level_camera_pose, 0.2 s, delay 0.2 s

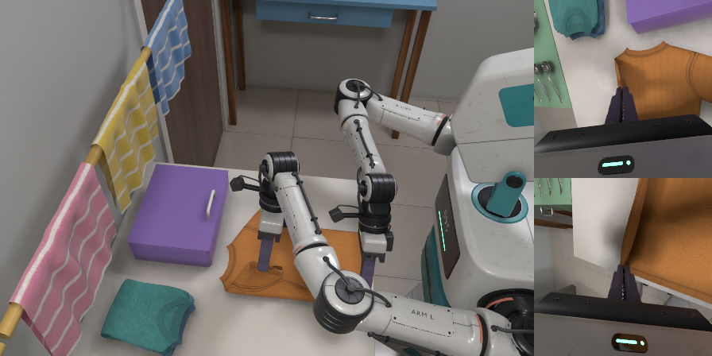R 216 1014 556, -6 87 -50, 11 50 86, 3. L -11 970 613, -14 95 -28, 8 29 95, 3. Base. Camera 1054, 0 74 67, 100 0 0
R554754389494587450511550586003 L497743403486595472508529595003 B500500500

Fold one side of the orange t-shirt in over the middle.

R554755391492578438510562578000 L499748412481592465506537593000
